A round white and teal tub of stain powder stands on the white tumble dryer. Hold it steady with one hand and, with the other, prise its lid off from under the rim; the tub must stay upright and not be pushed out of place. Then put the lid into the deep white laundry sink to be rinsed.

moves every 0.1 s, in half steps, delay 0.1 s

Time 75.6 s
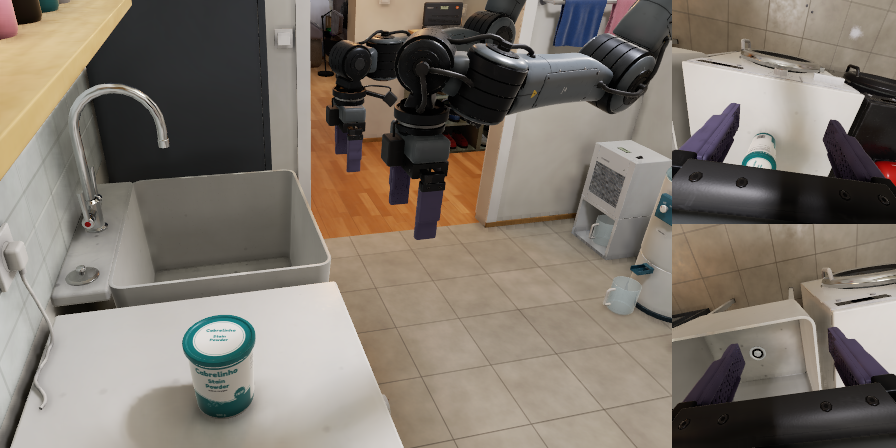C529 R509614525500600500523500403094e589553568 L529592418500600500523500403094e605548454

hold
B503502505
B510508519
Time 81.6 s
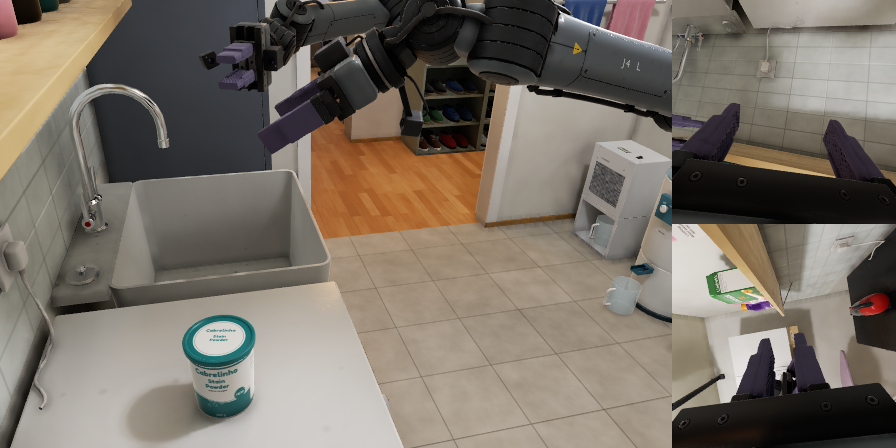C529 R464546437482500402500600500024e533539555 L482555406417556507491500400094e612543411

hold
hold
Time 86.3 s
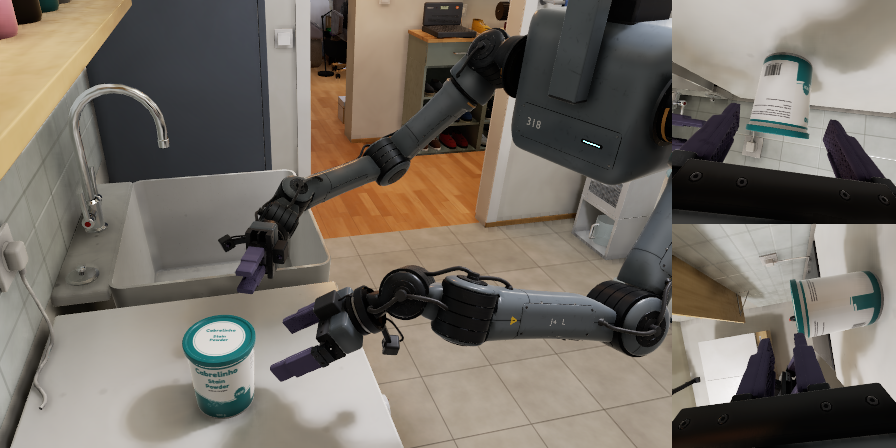C529 R464635437482500402500600500024e534626555 L482644406417556507491500400094e613629411

R500524500e498536502 L500526500e498534498
R500518500e500524502 L500520500e498524500
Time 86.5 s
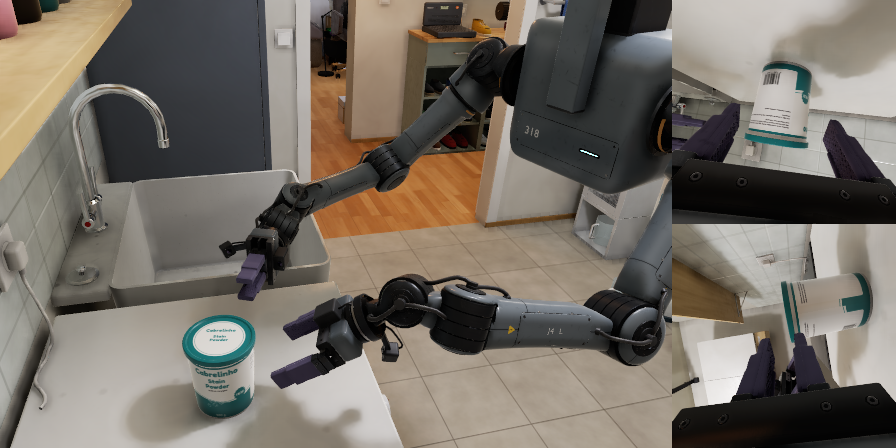C529 R464638437482500402500600500024e534631555 L482647406417556507491500400094e612633411

R500512500e500512500 L500512500e498512500
Re500504500 L500506500
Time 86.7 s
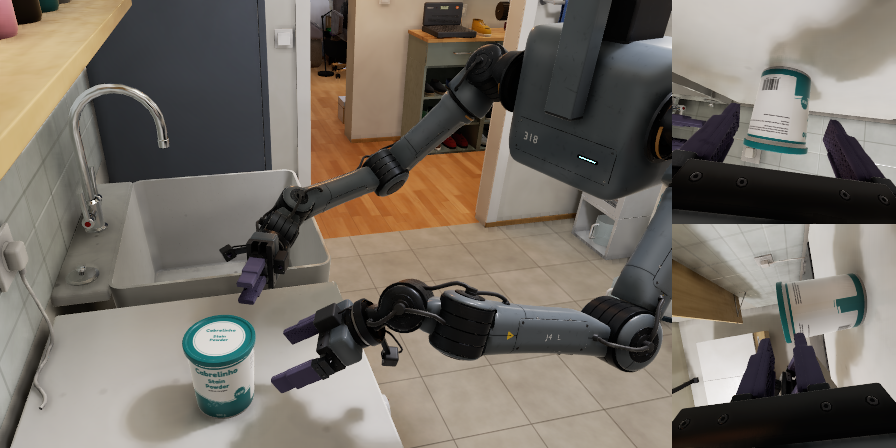C529 R464640437482500402500600500024e534634555 L483649406417556507491500400094e612636411

hold
R500502500
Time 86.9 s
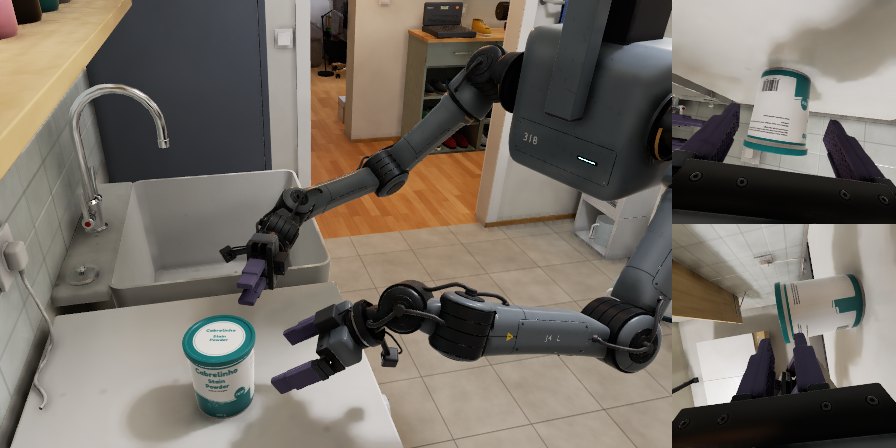C529 R464640437482500402500600500024e534634555 L482649406417556507491500400094e612637411

hold
hold
R493500479 L474524501
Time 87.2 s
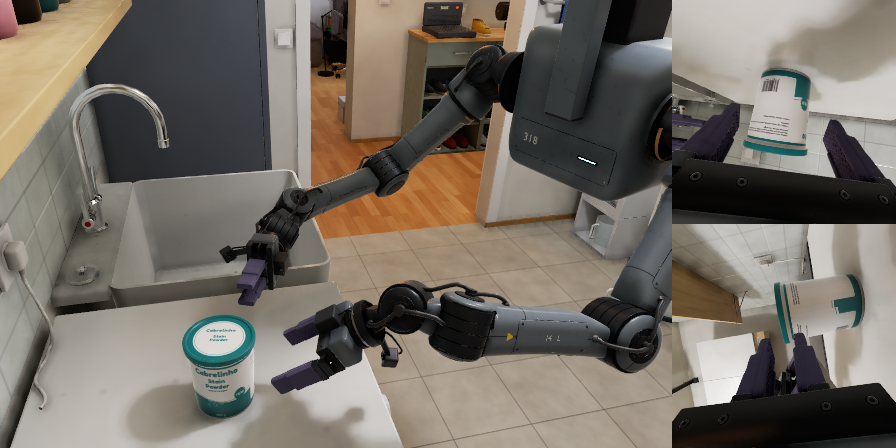C529 R464641437482500402500600500024e534634555 L483649406417556507491500400094e612637411

R487498457 L448546504
R484496452 L430554506
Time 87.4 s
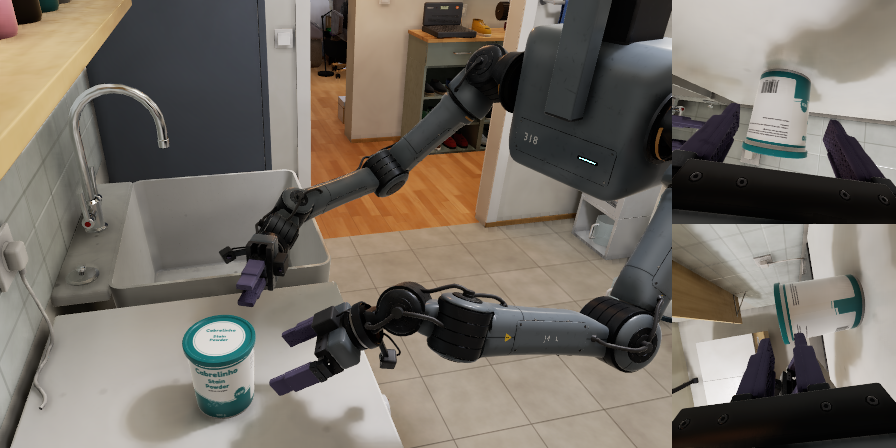C529 R464641435482500402500600500024e533633553 L480652407418556507491500400094e611636411

R487498457 L426556507
R493502471502500500500 L438548507
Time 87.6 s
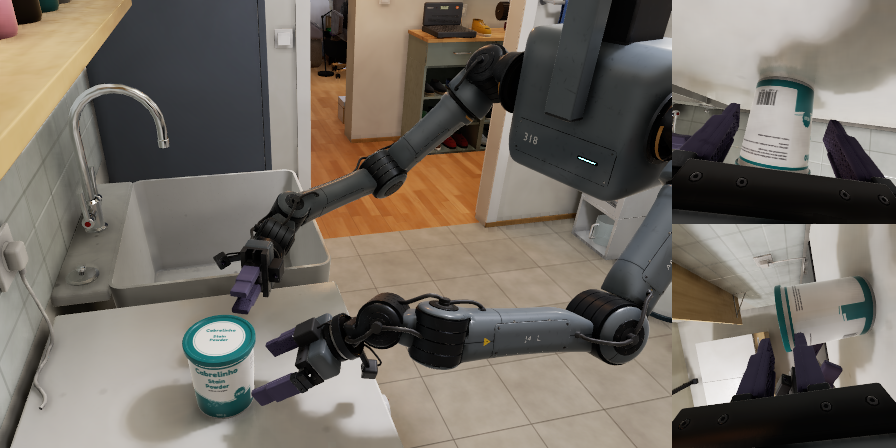C529 R462640429483500402500600500024e531632548 L473657407417556508491500400094e605633413

R496502480 L454536505
R497500488 L470524502
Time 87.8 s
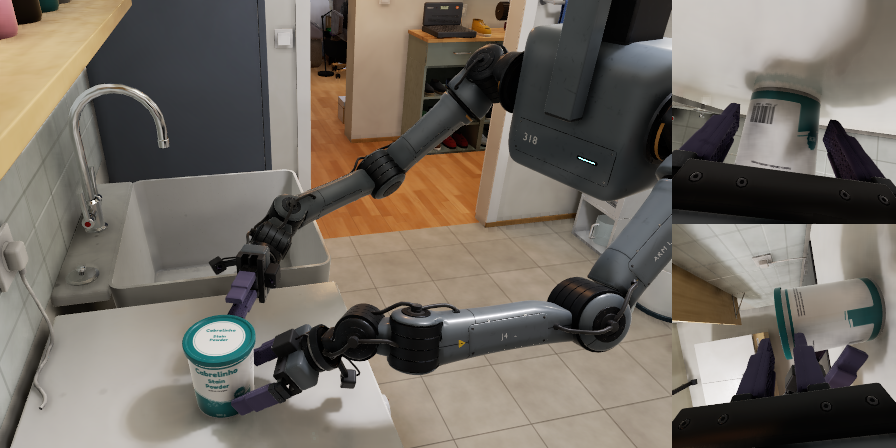C529 R461640426483500402500600500024e530630544 L465663408417556508491500400094e599629415

R499500494 L482514502
R500502498 L492506501
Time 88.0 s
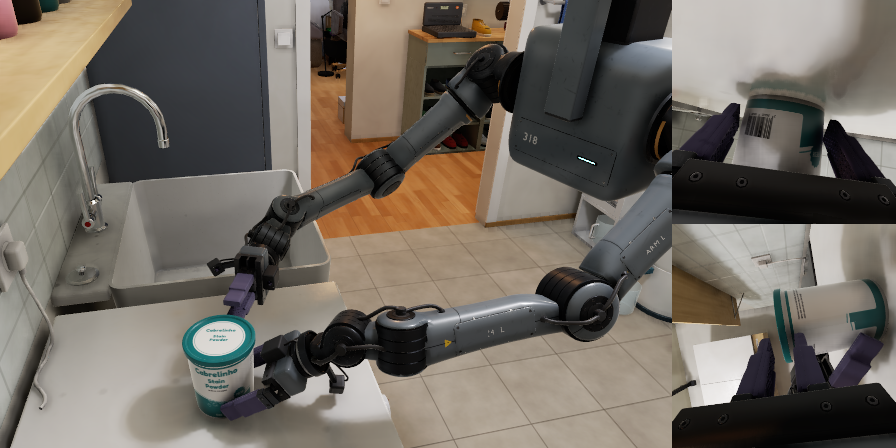C529 R460640424483500402500600500024e529629543 L462666408417556508491500400094e595626416

hold
hold
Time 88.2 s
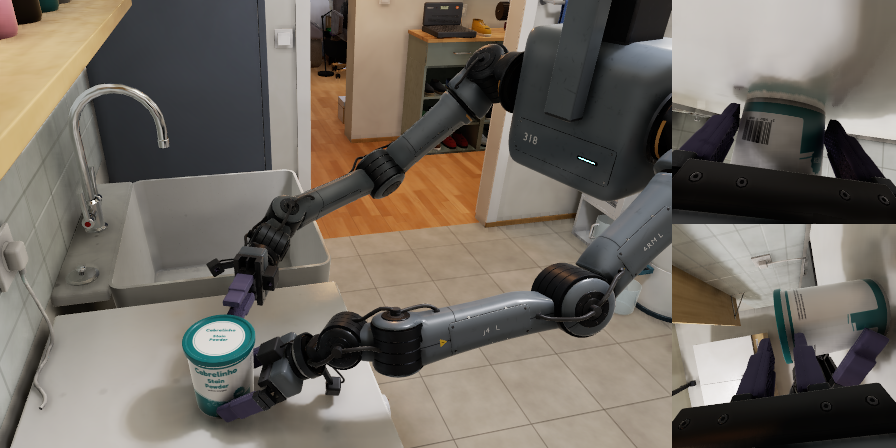C529 R460640424483500402500600500024e529629543 L461667408417556507491500400094e594625416

L500500500500502500460
L500500500500502500460
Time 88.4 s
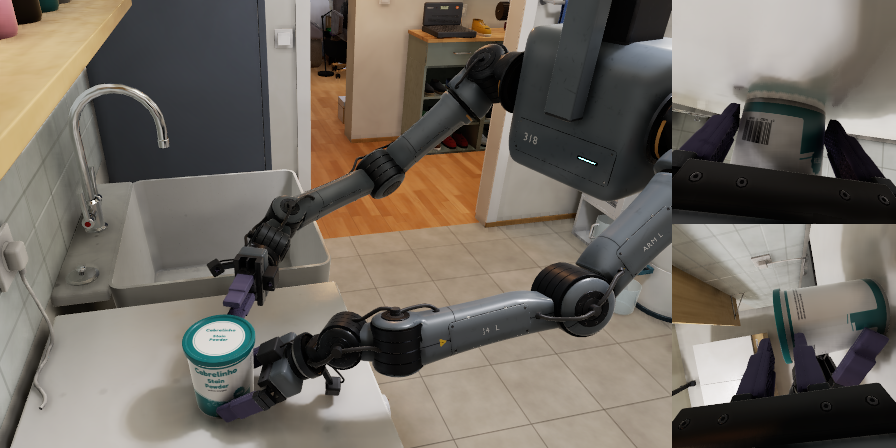C529 R460640424483500402500600500024e529629543 L461667408417556507491500400094e594625416

L500500500500500500460
hold
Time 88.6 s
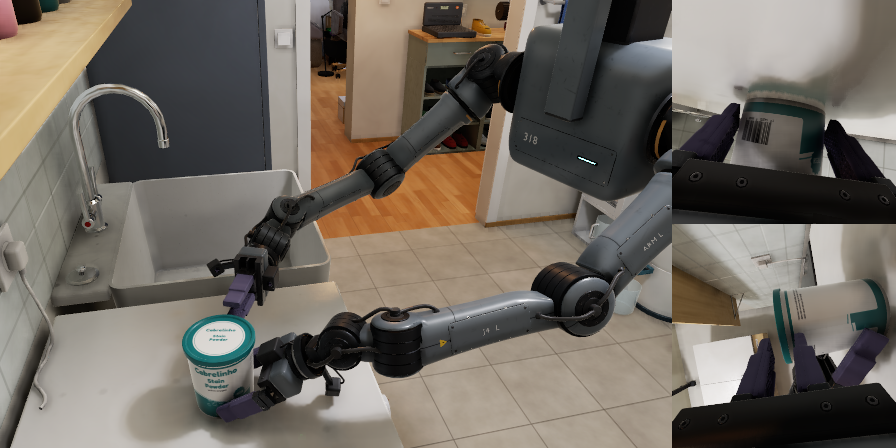C529 R460640424483500402500600500024e529629543 L461667408417556508490500400094e593624416

hold
L500502500500500500490
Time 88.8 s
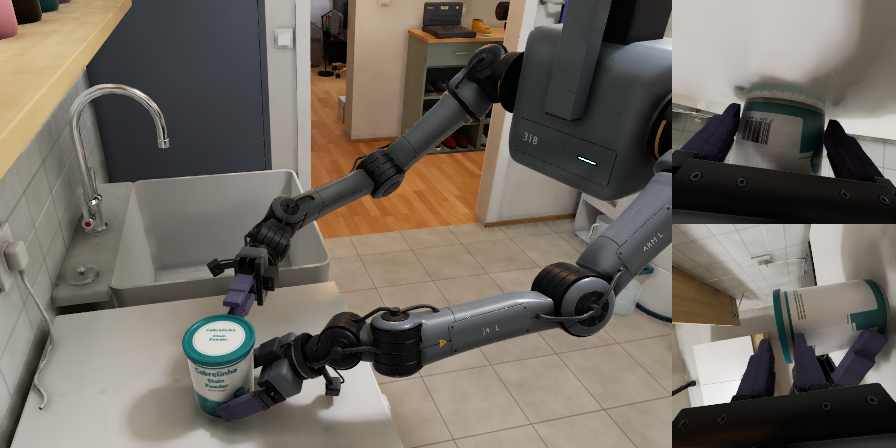C529 R460640424483500402500600500024e529629543 L461667408417556508491500400093e594624416

L500502500500500500490
L500502500500500500490
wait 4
R501498490
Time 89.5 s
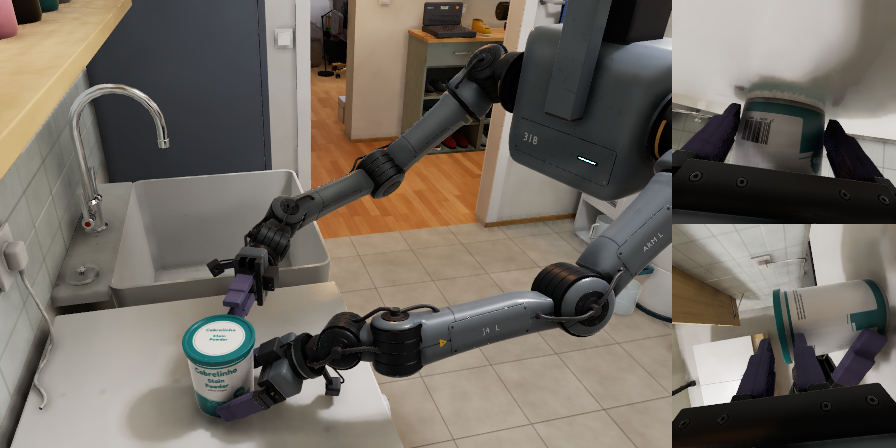C529 R460640424483500402500600500024e529629543 L461667408417556508491500400092e594624416

R500498482
R498498482 L498504500
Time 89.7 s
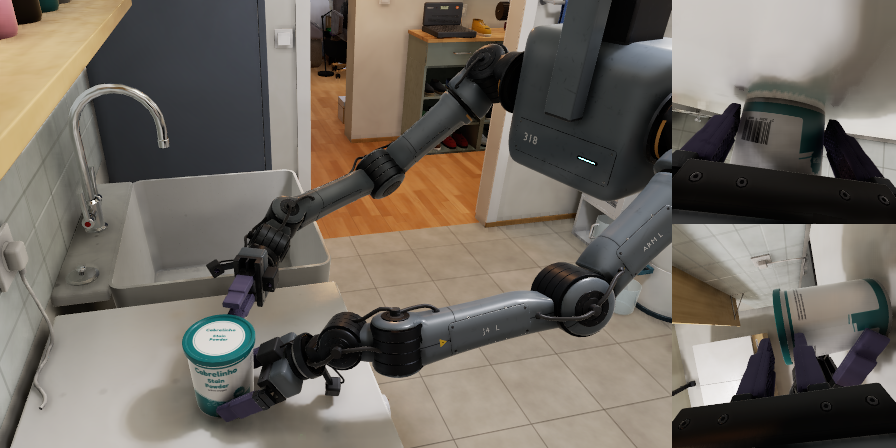C529 R460640423483500402500600500024e529629542 L461667408417556508491500400092e594624416

R497500488
L500506502
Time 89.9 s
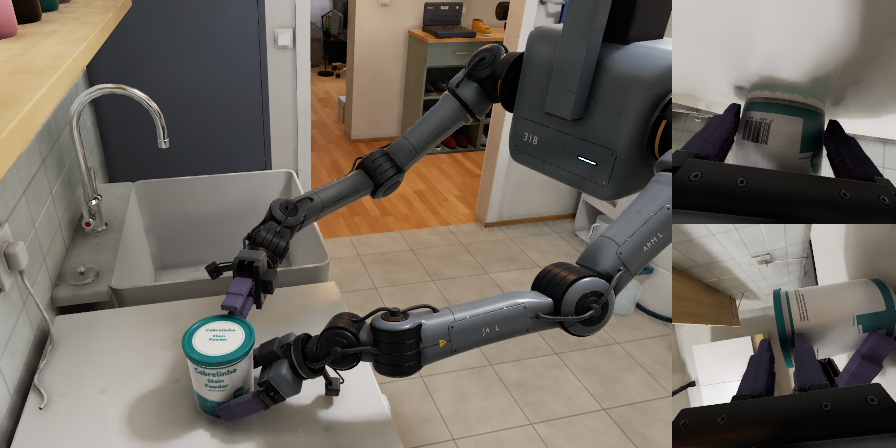C529 R460640421483500402500600500024e529628540 L461667408417556508491500400092e593624416

hold
hold
R502500500498500500476
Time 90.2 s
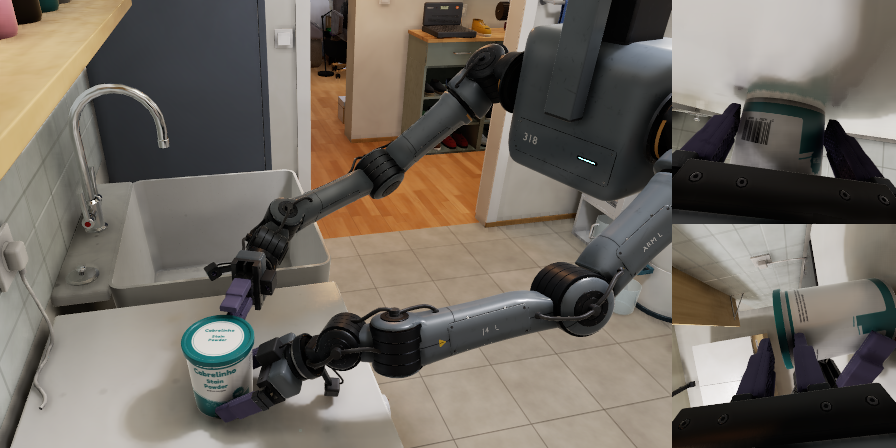C529 R460640421483500402500600500024e529628539 L460667408417555508491500400092e593624416

hold
hold
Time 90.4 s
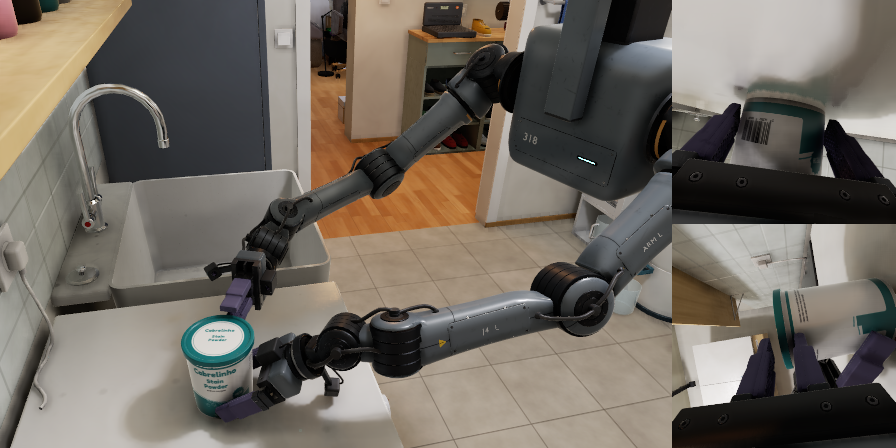C529 R460640421482500402500600500024e529628539 L460667408417555508491500400092e593624416

hold
hold
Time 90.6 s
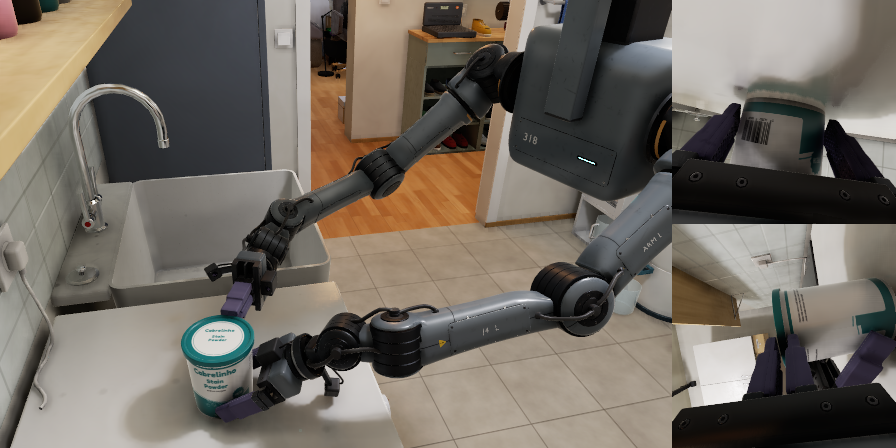C529 R460640421482500402500600500009e529628539 L460667408417555508491500400092e593624416

hold
R500498500
R500494502
R500490504
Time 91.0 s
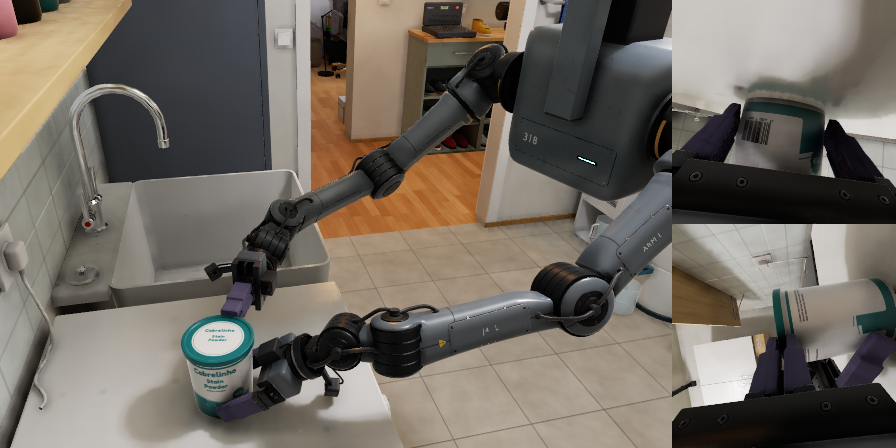C529 R460640421483500402500600500008e529628539 L460667408417555508491500400092e593624416

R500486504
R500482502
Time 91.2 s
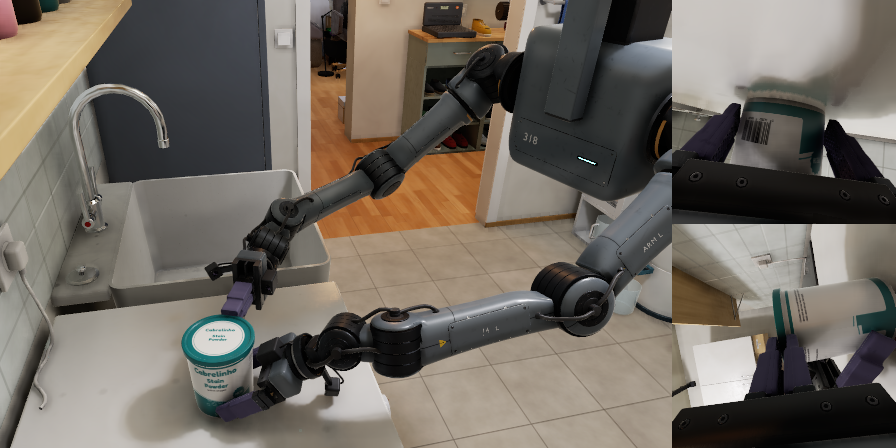C529 R460640421482500402500600500008e529628540 L461667408417555508491500400092e593624416

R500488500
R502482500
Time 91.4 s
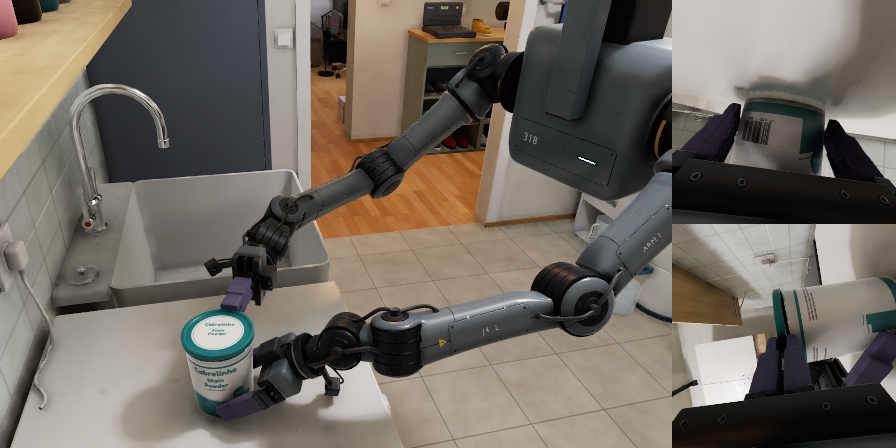C529 R460637421483499402500600499008e529628540 L460667408417555508491500400092e594624416

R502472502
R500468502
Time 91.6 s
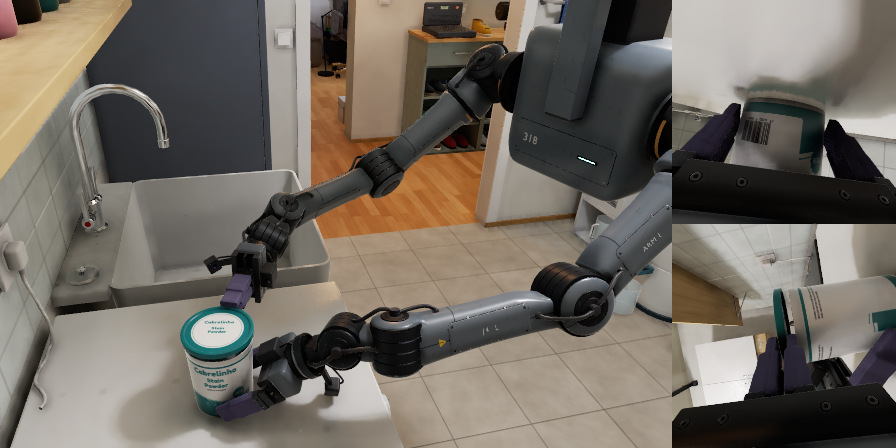C529 R460635421483499402500600499009e529628541 L460667408417555508491500400092e594624416

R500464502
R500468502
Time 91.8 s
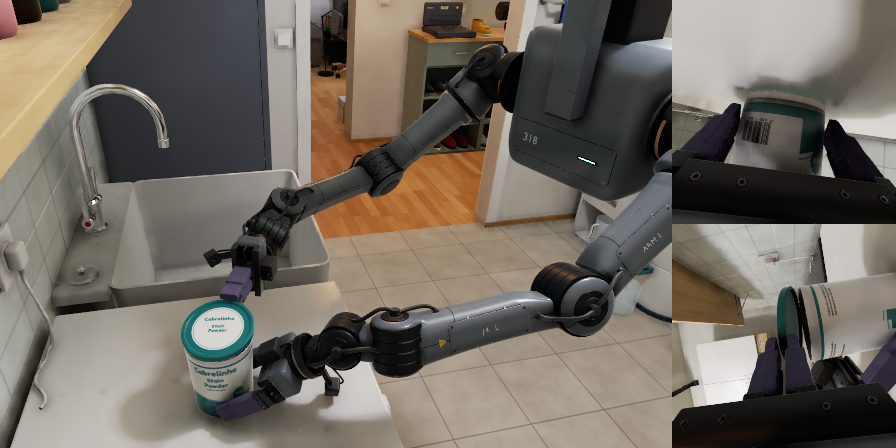C529 R460632421483500402500600500010e528627541 L460667408417555508491500400092e594624416

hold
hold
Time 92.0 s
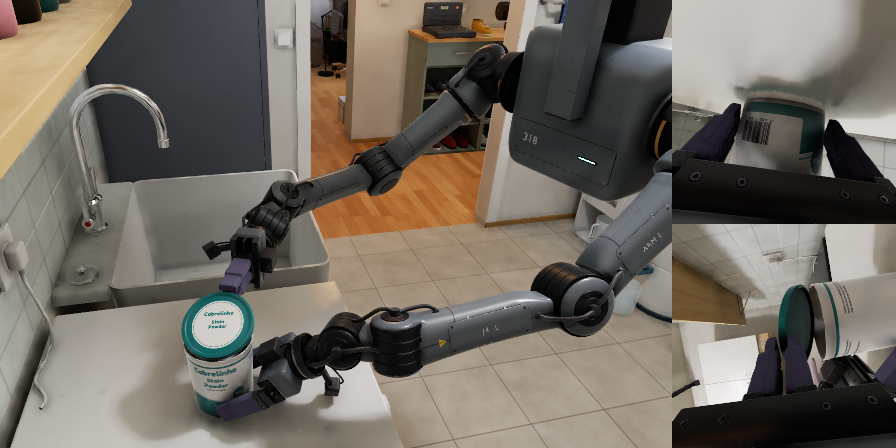C529 R460628421482500402500600500010e528627542 L460667408417555508491500400092e594624416

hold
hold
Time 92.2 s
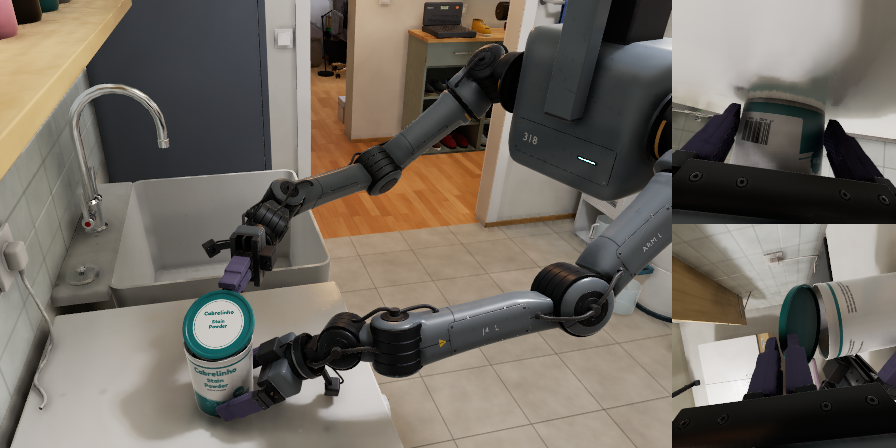C529 R460628422483500402500600500010e528627542 L460667408417555508491500400092e594624416

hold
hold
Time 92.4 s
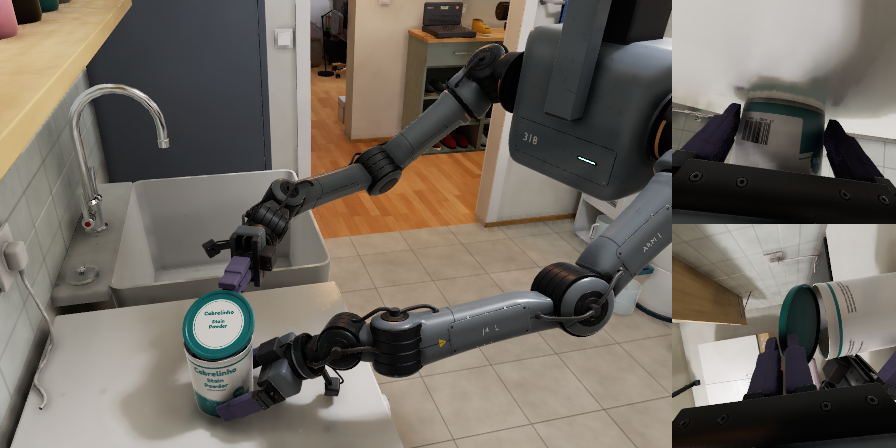C529 R460628421483499402500600500008e528627542 L460667408417555508491500400092e594624416

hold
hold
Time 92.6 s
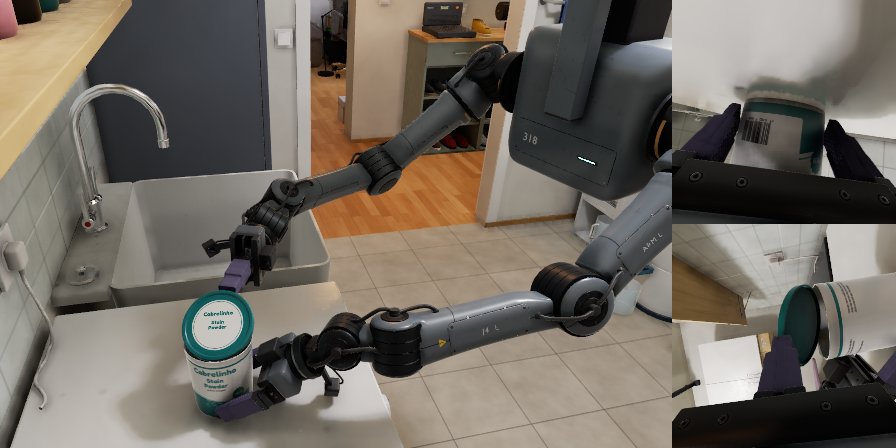C529 R460627422482499402500600499000e528627542 L460667408417555508491500400092e594624416

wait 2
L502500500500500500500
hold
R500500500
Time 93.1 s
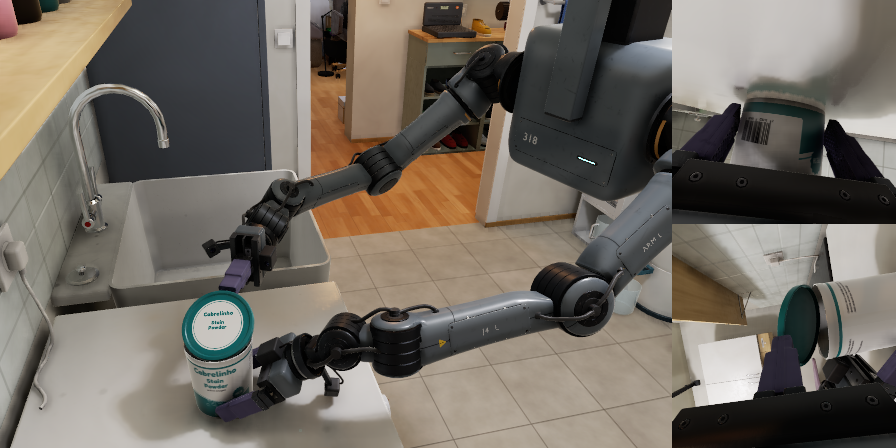C529 R460628422482499402500600499000e528627542 L460667408417555508491500400092e594624416

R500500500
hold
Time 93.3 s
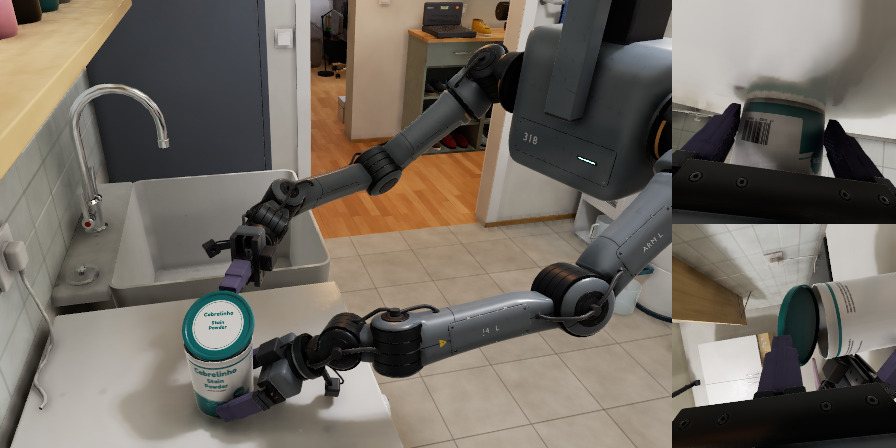C529 R460628422483499402500600500000e528627542 L461667408417555508491500400092e594624416

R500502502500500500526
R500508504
